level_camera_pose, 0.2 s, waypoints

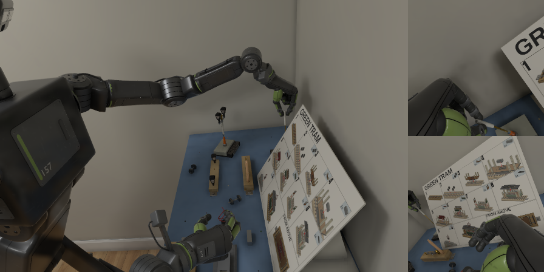R -40 504 483, 9 35 93, 100 0 -10, 30, tips 15 24 124, 24 69 125, 6 69 126, -10 40 66, -21 39 59. L 223 437 868, 0 100 1, -100 0 0, 0, tips 15 -35 124, 17 -53 125, 6 -44 69, -10 -41 61, -21 -40 55. Base. Camera 635, -7 49 87, 99 14 0
R490626371509535593600500490030t500500500i500500500m500500500r500500500l500500500 L556609467500600501400500500000t500500500i500500500m500500500r500500500l500500500 B500500500

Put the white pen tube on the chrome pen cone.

L556612467501600501400501500000t500497499i500503499
